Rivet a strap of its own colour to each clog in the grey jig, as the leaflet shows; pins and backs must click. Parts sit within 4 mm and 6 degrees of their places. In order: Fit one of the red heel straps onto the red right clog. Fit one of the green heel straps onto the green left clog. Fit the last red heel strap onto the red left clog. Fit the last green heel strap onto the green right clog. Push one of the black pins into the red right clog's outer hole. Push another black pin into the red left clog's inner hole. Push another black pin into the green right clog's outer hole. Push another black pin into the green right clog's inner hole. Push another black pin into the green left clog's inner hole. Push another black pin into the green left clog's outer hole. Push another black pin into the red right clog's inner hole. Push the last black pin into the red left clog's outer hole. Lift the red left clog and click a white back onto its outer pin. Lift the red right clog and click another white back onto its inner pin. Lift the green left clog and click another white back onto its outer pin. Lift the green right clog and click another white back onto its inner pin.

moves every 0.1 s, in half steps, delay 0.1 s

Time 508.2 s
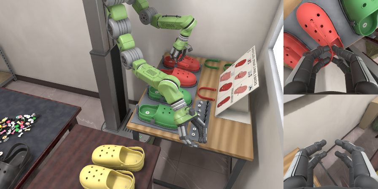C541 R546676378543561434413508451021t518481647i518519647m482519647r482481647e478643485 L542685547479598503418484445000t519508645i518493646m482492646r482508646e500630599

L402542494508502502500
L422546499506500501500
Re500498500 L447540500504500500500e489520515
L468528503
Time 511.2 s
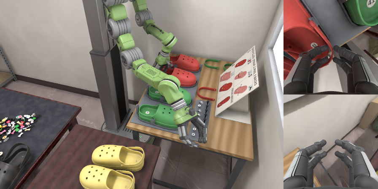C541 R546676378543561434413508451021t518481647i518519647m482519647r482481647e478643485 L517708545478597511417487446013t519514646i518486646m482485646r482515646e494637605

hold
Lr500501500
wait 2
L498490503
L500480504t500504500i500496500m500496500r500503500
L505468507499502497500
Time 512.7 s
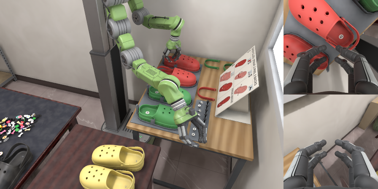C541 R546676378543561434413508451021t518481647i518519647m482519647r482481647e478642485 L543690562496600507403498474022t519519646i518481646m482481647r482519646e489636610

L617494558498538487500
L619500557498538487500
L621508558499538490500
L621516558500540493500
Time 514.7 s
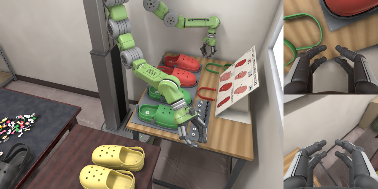C541 R546676378543561434413508451021t518481647i518519647m482519647r482481647e478642485 L615712605500600500425500567022t519519646i518481646m482481647r482519646e538638605

L500496477500506500500
L499496478500506500500
L500498484
L500498493498502499500
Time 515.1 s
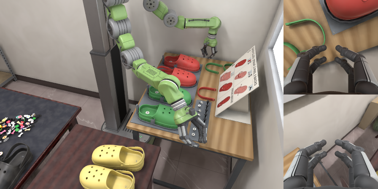C541 R546676378543561434413508451021t518481647i518519647m482519647r482481647e478642485 L615711601500600500428500569022t519519646i518481646m482481647r482519646e538638603

L498498499
hold
hold
L500498488501508498500
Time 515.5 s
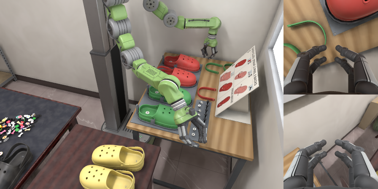C541 R546676378543561434413508451021t518481647i518519647m482519647r482481647e478642485 L615711600500600500428500570022t519519646i518481646m482481647r482519646e538638603

L501500475501514498500
L499500474502516501500
L499498478502514501500
L499498481500512500500
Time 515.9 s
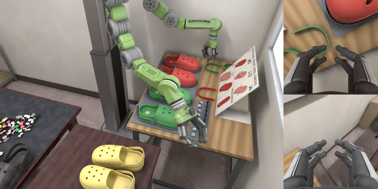C541 R546676378543561434413508451021t518481647i518519647m482519647r482481647e478642485 L615711595500600501435500576022t519519646i518481646m482481647r482519646e538638601

L497500485500510500500
L498500492
hold
hold
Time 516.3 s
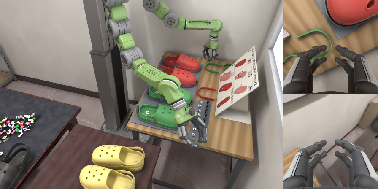C541 R546676378543561434413508451021t518481647i518519647m482519647r482481647e478642485 L615711592500600501440499580022t519519646i518481646m482481647r482519646e539637600

hold
L497514501497500501500
L497528501
L499538502
L499538502498502499500
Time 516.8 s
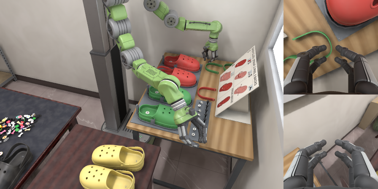C541 R546676378543561434413508451021t518481647i518519647m482519647r482481647e478642485 L615715592500600500440500580022t519519646i518481646m482481647r482519646e540637600

L499536502
L497528501
L497516501
L497510501
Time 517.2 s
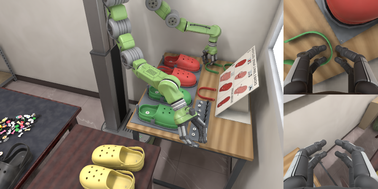C541 R547676378543561434413508451021t518481647i518519647m482519647r482481647e478642485 L615723592500600499440500580022t519519646i518481646m482481647r482519646e542637600

hold
hold
L499498502
Lt500496500i500504500m500505500r500495500
hold
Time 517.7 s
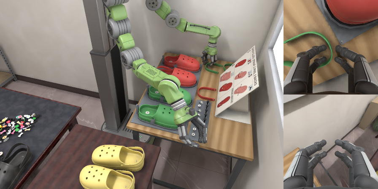C541 R546676378543561434413508451021t518481647i518519647m482519647r482481647e478642485 L615724592500600499440501580022t519519646i518481646m482481647r482519646e542637600

Li500504500
Lt500496500i500505500m500505500r500495500
Lt500496500m500505500r500495500
Li500505500m500505500r500495500
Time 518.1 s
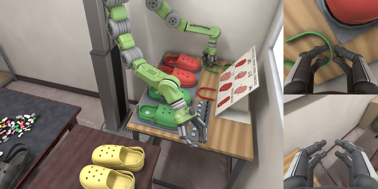C541 R546676378543561434413508451021t518481647i518519647m482519647r482481647e478642485 L615724592500600499440501580012t519514646i518486646m482486647r482513647e542637600

Lt500496500i500505500m500505500r500495500
Lt500496500i500505500m500505500r500495500
Li500505500m500501500r500499500
Li500501500
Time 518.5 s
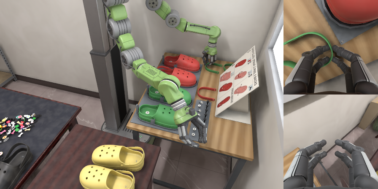C541 R546676378543561434413508451021t518481647i518519647m482519647r482481647e478642485 L615724592500600499440501580003t519510646i518491647m482490647r482510647e542637600

Lt500493497i500512495m500513494r500487494
Lt500485492i500523487m500525486r500475486
Lt500479488i500531480m500533480r500467480
Lm500531481
hold
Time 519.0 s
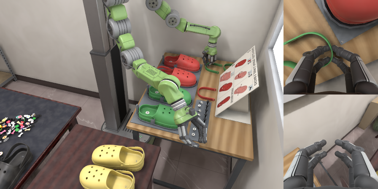C541 R546676378543561434413508451021t518481647i518519647m482519647r482481647e478642485 L615724592500600499440501580000t519508645i518493646m482493646r482508646e542637600

Li500529482
Lr500469481
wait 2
L499490502
L497482501
L497476501
L497474501
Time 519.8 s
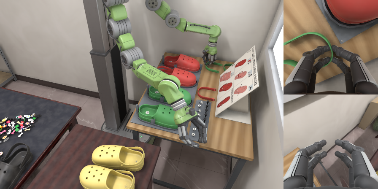C541 R547676378543561434413508451021t518481647i518519647m482519647r482481647e478642485 L615722592500600499440501580000t519508645i518493646m482493646r482508646e541637600

L499470502
L497474501
L499480502
L499486502
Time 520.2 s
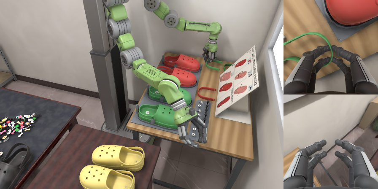C541 R546676378543561434413508451021t518481647i518519647m482519647r482481647e478642485 L615716592500600499440501580000t519508645i518493646m482493646r482508646e540638600

hold
hold
L499498502
hold
B500499500
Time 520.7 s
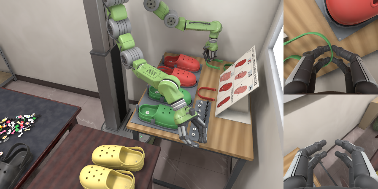C541 R546676378543561434413508451021t518481647i518519647m482519647r482481647e478642485 L615715592500600499440501580000t519508645i518493646m482493646r482508646e539637600

B499491500
Lt499481489m500529482 B498478500
L496496495 B496465500
B496459500
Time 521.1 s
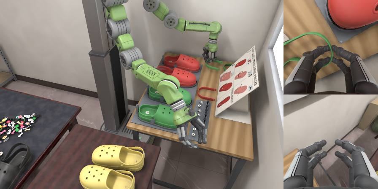C541 R545675375543561433413507451021t518481647i518519647m482519647r482481647e476642481 L613716589500600498440501580000t519508645i518493646m482493646r482508646e538637597

B496461500
B497471500
hold
hold
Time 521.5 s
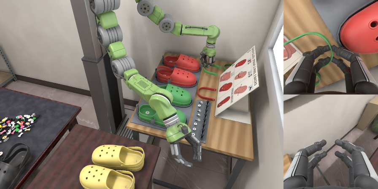C541 R536678357543562434413509451021t518481647i518519647m482519647r482481647e469642467 L605714571500600500440500580000t519507645i518493646m482493646r482508646e531637582

hold
hold
hold
hold
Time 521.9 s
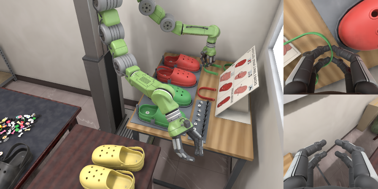C541 R539675363543561433413507450021t518481647i518519647m482519647r482481647e469642468 L607716576500600498440501580000t519507645i518493646m482493646r482508646e531637583

hold
hold
hold
hold
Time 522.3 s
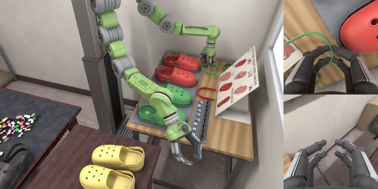C541 R537677359543561434413508451021t518481647i518519647m482519647r482481647e469642467 L606714573500600500440500580000t519507645i518493646m482493646r482508646e531637582

L483486486500500500500
L461468459502498501500
L443454439504498500500
L431448428505496503500
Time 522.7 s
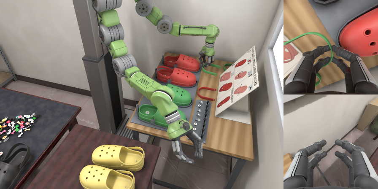C541 R538676361543561434413507451021t518481647i518519647m482519647r482481647e469642467 L602711569500600500440500580000t519507645i518493646m482493646r482508646e527639581

L419448423505496503500
L412450424504496505500
L406452427504496505500i501530481m501529483
L402454430501496505500
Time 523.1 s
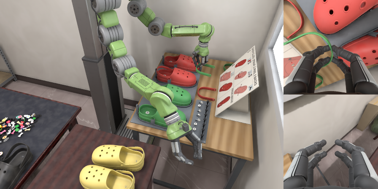C541 R538676360543561434413508451021t518481647i518519647m482519647r482481647e469642467 L584700552498600504438496578000t519507645i518493646m482493646r482508646e514640577

L398460432501496505500
L394462432503496506500
L393466434502496508500
L391470437500496507500
